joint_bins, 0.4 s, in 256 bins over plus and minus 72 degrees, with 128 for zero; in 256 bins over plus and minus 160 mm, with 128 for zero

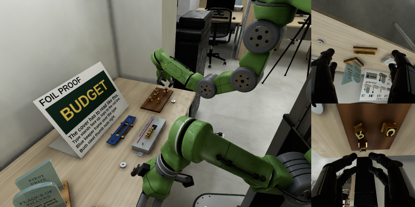R joints 36 5 40 64 107 123 114, 406 -588 892, -18 -48 -86, 93 -36 0, 25, tips 18 -21 147, 18 20 147, -18 20 146, -18 -20 146. L joints 4 -44 79 89 140 119 49, 480 227 986, 47 3 -88, -7 100 0, 126, tips 18 74 147, 18 -74 147, -18 -74 147, -18 74 147. Torso joints 717. Base. Camera 415 487 1478, 5 -82 -57, -100 -6 -1

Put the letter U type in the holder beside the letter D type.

128 128 123 128 132 121 134 51 128 128 128 128 128 128 128 128 128 128 128 128 128 128 128 128 128 128 128 255 128 128 128 128 128 128 128 128 128 128 128 128 128 128 128 128
